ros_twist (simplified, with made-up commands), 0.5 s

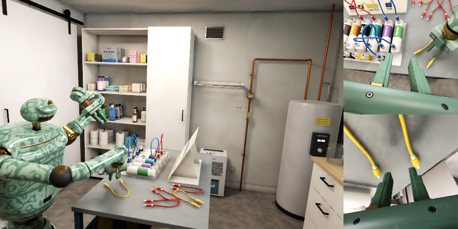R 484 134 62, -34 34 -87, -71 -70 1, 29. L 371 224 360, 63 21 -75, -6 -95 -31, 28. Base. Camera 1036 -932 642, -21 96 -17, 97 22 4

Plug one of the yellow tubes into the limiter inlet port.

right_twist: {linear: {x: -0.021, y: 0.007, z: 0.013}, angular: {x: 0.00, y: 0.00, z: 0.00}}
right_gripper: {position: 0.029}
left_twist: {linear: {x: 0.000, y: 0.000, z: 0.000}, angular: {x: 0.00, y: 0.00, z: 0.00}}
left_gripper: {position: 0.028}
cmd_vel: {linear: {x: 0.000, y: 0.000}, angular: {z: 0.000}}
